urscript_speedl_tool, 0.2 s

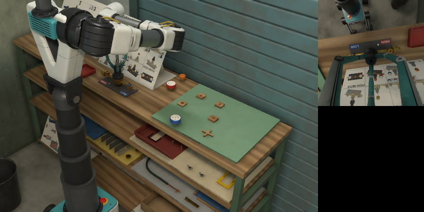R -202 1009 1716, 0 100 0, -15 0 99, 30, tips 0 -21 199, 18 11 199, -18 11 200. Base. Camera 1971, 0 59 81, 100 -1 0

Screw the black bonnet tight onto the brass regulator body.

speedl(in_tool([0.000, 0.000, 0.000, -0.01, 0.01, 2.07]), a=5)
rq_move(233)
set_thumb([0.000, 0.014, -0.005])
set_index([-0.019, -0.006, -0.008])
set_middle([0.013, -0.011, -0.006])
set_base([0.000, 0.000, 0.00])
